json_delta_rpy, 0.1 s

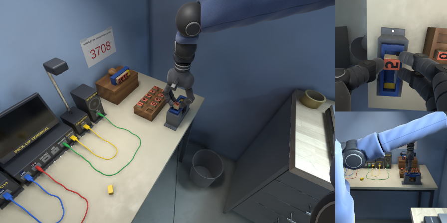R 458 -676 136, 0 0 -100, 99 -14 0, 22, tips 0 -22 176, 15 22 178, -15 22 178. Base. Camera 344 -139 665, 19 -65 -74, -94 -34 6

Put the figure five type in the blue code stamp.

{"arm": {"position": {"x": 0.1, "y": 0.9, "z": -2.0}, "grip": 0.05}}
